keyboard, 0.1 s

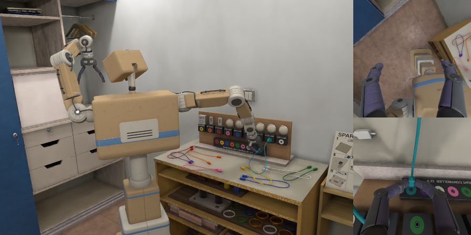R 498 663 1719, 33 85 41, -78 0 62, 7, tips 0 -13 145, 0 10 145. L -528 152 1688, -4 99 15, 95 -1 30, 126, tips 0 75 146, 0 -74 147. Base. Camera 741, -1 23 97, 100 5 0

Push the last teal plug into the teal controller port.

R> x7
